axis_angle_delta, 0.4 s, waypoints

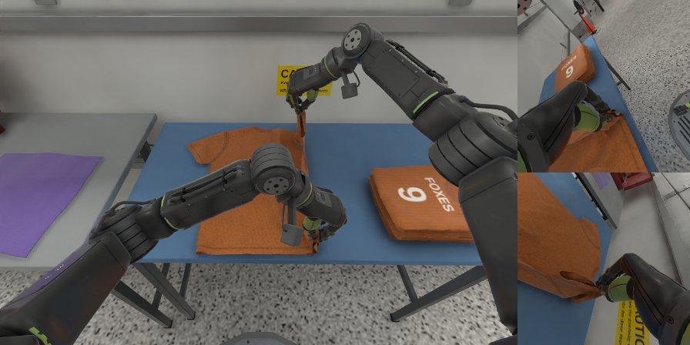R 685 -115 913, 33 -4 -94, 14 99 1, 0, tips 15 42 124, 22 49 125, 5 51 127, -13 47 122, -28 49 109. L 345 -129 815, 0 -1 -100, -4 100 -1, 0, tips 14 -37 124, 21 -52 126, 6 -52 126, -13 -47 122, -28 -49 109. Base. Head 0 47. Camera 103 -1 1272, 68 0 -73, 0 -100 0

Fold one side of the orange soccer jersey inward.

right position: 0.4 3.7 -1.1; rotation: -0.05 0.57 -0.82 2.3; thumb: 0.5 3.8 -2.2; index: -0.4 -2.2 -1.2; middle: 0.0 -1.5 -0.8; ring: 0.0 0.0 0.0; little: 0.0 0.1 0.0
left position: -0.1 1.4 -0.3; rotation: 0.02 1.00 -0.06 0.3; thumb: 0.6 -3.9 -2.1; index: -0.2 2.4 -1.2; middle: -0.1 1.3 -0.7; ring: 0.0 0.0 0.0; little: 0.0 0.0 0.0
base: 0.0 0.0 0.0
head: -0.1 0.1
